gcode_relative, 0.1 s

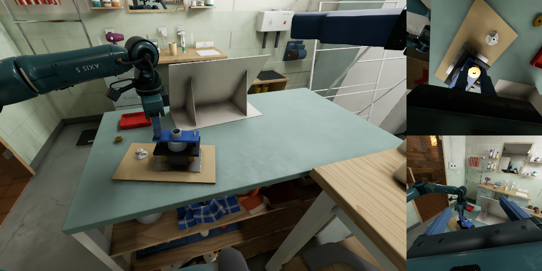R 361 -92 438, 63 78 -7, 75 -58 32, 110. L 497 204 137, 0 0 -100, 88 47 0, 26. Base. Camera 115 12 437, 77 11 -62, 14 -99 0

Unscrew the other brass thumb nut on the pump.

T2 G91 G1 X-0.1 Y0.0 Z0.0 A0.1 B-0.5 C-3.2 S40.7
